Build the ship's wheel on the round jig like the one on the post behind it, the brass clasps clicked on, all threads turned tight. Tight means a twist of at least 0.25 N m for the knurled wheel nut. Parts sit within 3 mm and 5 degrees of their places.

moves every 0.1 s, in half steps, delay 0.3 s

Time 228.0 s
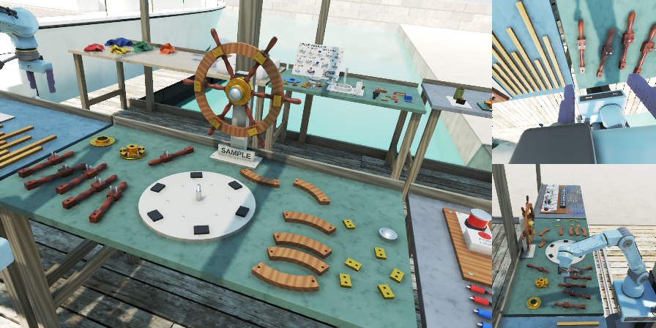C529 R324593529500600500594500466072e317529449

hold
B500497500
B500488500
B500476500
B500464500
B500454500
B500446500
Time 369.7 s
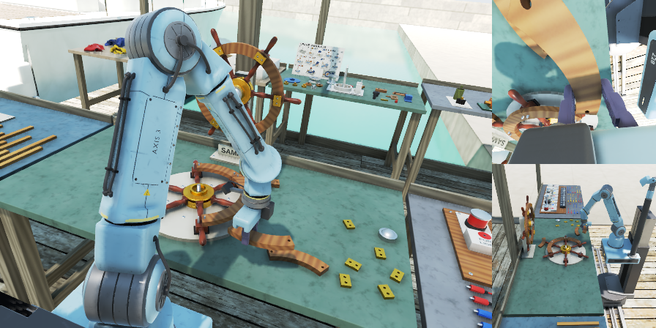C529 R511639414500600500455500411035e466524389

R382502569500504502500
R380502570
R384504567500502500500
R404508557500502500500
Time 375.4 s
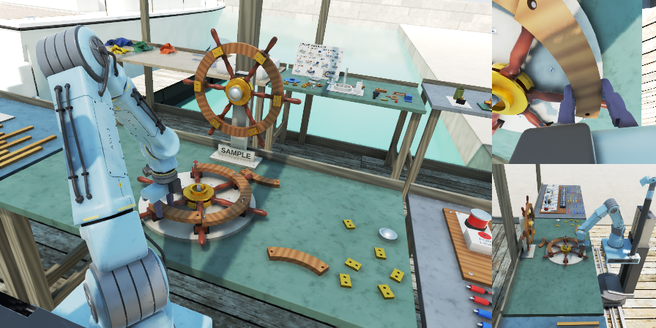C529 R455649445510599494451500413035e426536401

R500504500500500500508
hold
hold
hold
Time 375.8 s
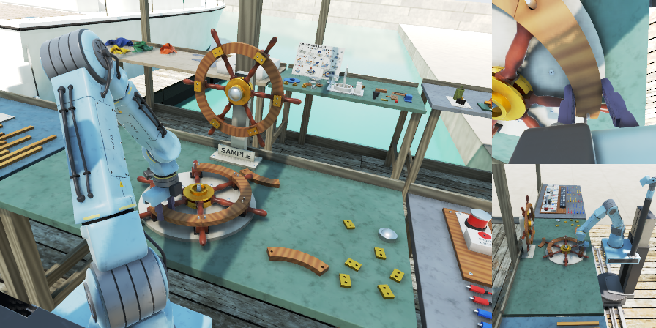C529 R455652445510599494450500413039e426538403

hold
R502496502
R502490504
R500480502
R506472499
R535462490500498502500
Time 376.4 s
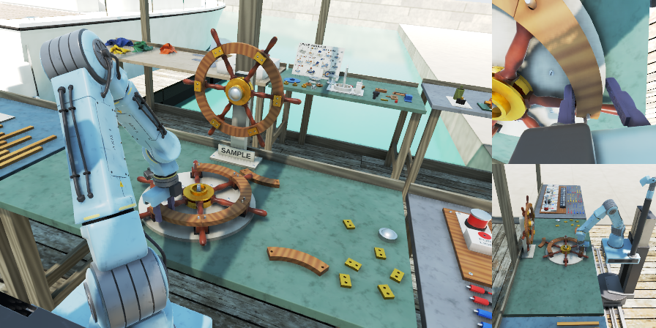C529 R455652445510599494450500413043e426538403

R570458481500498502504
R603470473502496504500
R625488468502494504500
R639498464502494504500
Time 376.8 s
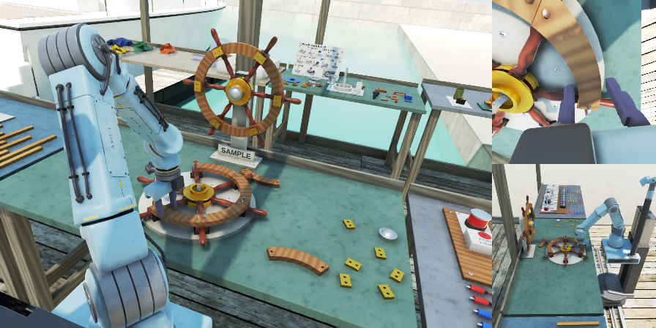C529 R458646445510599494451499413043e429534400

R636500463502492504500
R634500463501492504500
R635500465501492504500
R637500464502492504500
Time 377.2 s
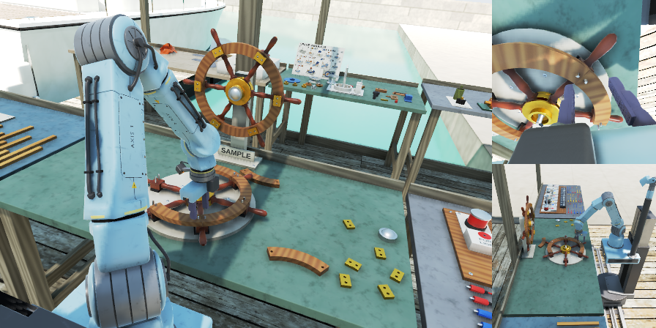C529 R484642438507600496454500411047e447530399

R636502463502492504500
R634506463502494504500
R631516465502494504500
R611538470502494504500
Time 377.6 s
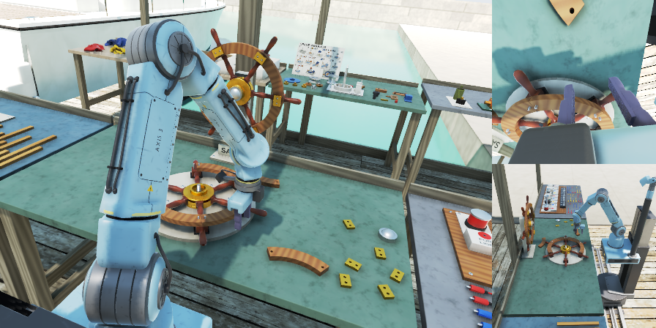C529 R514642431504600498460499408047e467530401

R588558475500496502500
R551558486500498500500
R522546495
R506526499
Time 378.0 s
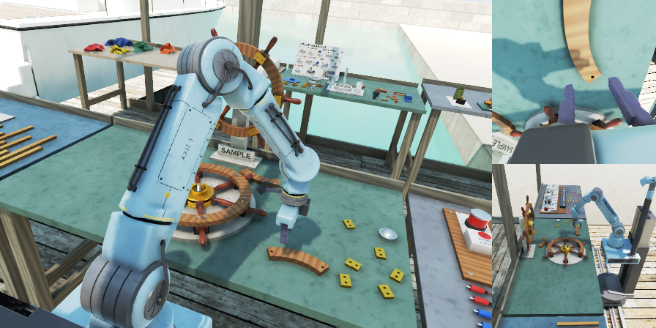C529 R542646424500600500465500406047e489537403

R500514500500500500500
hold
hold
hold
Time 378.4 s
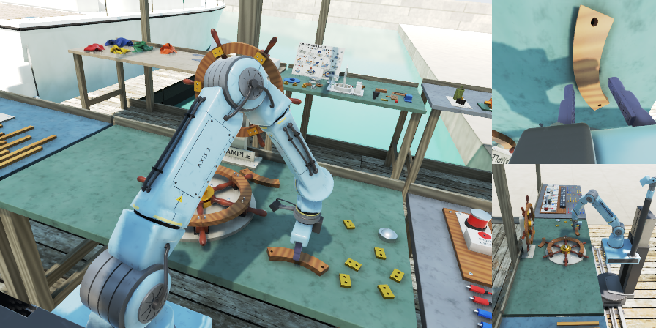C529 R549656422500600500466500406047e498543406

hold
R502508500
R502518498
R502524498
R498524498
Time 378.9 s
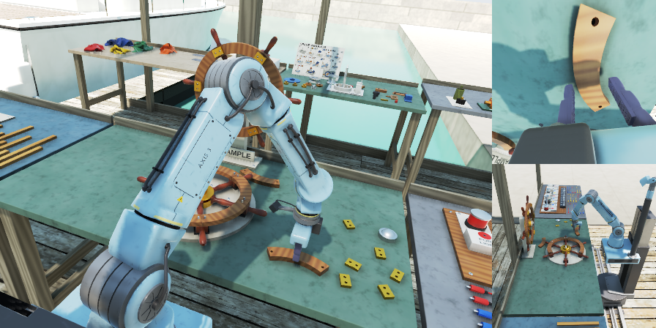C529 R549657422500600500466500406047e498544406

R498518498
R500508498
hold
hold
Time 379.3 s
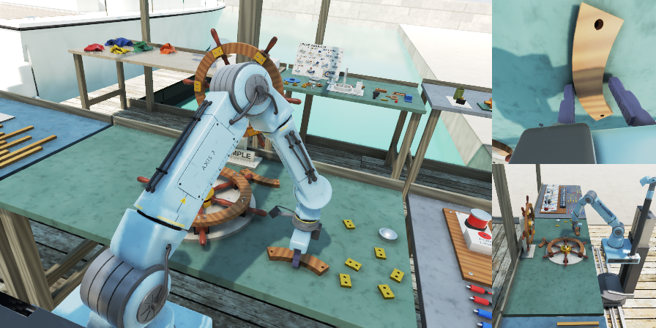C529 R549661422500600500466500406047e501546407

R500500500500500500460
R500500500500500500460
R500500500500500500460
R500500500500500500462
hold
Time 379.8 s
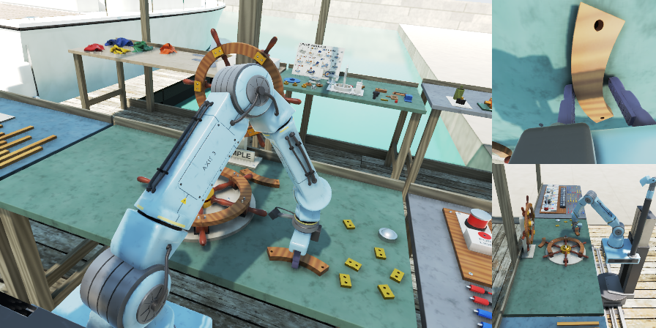C529 R549662422500600500466500406047e501546407

hold
hold
hold
R500482500
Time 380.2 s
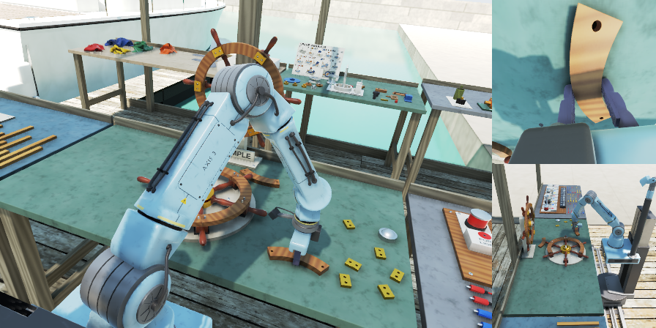C529 R549662422500600500466500406035e501546407

R496460502500498500500
R481424508500486500500
R460400517500472500500
R427408527500458500500
